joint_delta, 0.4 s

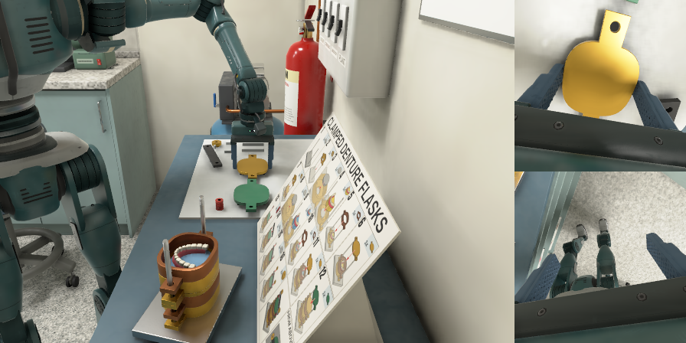R joints 119 47 -94 114 -65 98 -112, 378 -176 1225, 0 0 -100, 0 -100 0, 110. L joints 73 101 -117 107 -100 47 -31, 228 517 869, 1 -2 -100, -64 -77 1, 88. Torso joints 501. Base. Camera 1038 -150 1347, -69 58 -43, 65 76 0

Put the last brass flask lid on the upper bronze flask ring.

R500502500501500500500500 L518523528532499550501490 B500500500
